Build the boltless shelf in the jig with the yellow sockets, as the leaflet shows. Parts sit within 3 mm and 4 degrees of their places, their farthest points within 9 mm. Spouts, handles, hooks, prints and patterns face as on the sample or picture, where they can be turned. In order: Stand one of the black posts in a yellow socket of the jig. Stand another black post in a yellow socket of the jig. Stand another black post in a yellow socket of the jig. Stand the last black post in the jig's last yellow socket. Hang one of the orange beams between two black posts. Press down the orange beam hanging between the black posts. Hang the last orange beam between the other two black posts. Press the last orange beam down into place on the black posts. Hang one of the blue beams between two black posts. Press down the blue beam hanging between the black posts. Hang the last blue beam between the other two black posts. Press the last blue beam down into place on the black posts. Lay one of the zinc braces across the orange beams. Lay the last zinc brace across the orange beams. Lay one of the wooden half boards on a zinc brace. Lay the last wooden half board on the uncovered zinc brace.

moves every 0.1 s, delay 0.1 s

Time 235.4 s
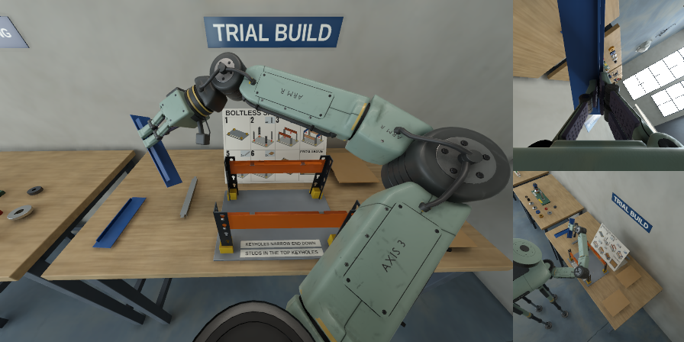C539 R433547349413549498472448419002e559535301 E498540

R504495501474512513500e507491482
R505497499474510513500e507497486
R506497499472509514500e508500488
R507499498472507514500e509506491
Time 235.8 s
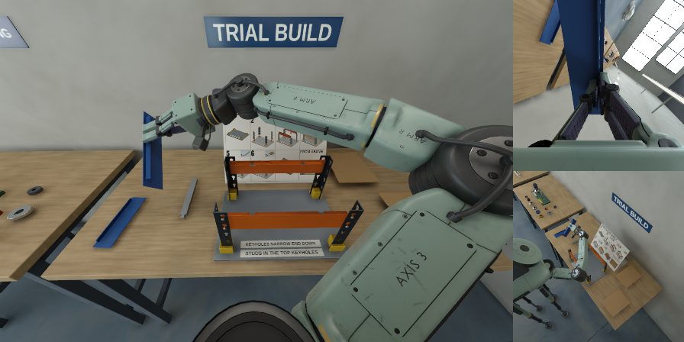C539 R435545349404528498476415454002e563531291 E498540

R509499498472506514500e511510493
R510501498474504514500e513517496
R511501498478503513500e514521498
R509501498483502511500e512522499
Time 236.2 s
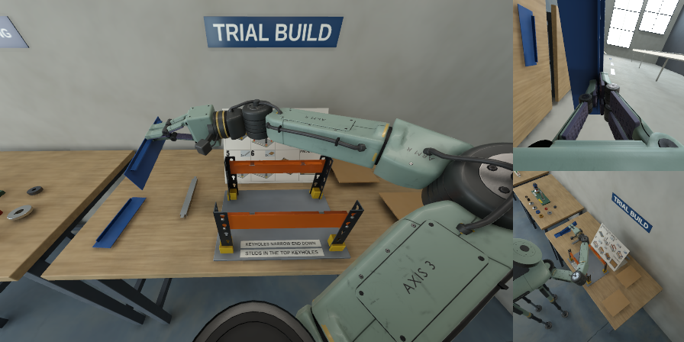C539 R439546348400508499492401489002e568538289 E498540

R507501499489501508500e509518500
R503501499495500505500e505511501
R501500500498500502500
hold
